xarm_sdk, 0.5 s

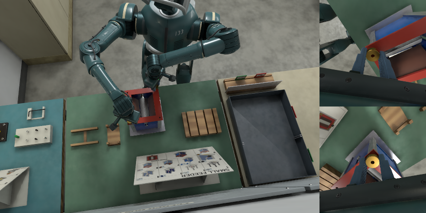R 557 -116 213, 0 0 -100, -24 -97 0, 27. L 366 -21 227, 0 1 -100, 91 -41 0, 27. Base. Camera 840 71 1209, -35 -5 -93, -14 99 0
right.set_servo_cartesian([557.4, -116.3, 213.0, -179.8, 0.0, -13.9])
right.set_gripper_position(208)
left.set_servo_cartesian([366.5, -20.8, 226.8, -179.9, -0.6, 65.7])
left.set_gripper_position(207)
base.move(0.0, 0.0, 0.0)

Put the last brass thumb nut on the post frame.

right.set_servo_cartesian([555.6, -115.8, 213.0, -179.8, 0.3, -13.8])
right.set_gripper_position(0)
left.set_servo_cartesian([365.8, -21.5, 214.0, -179.9, -0.6, 65.7])
left.set_gripper_position(3)
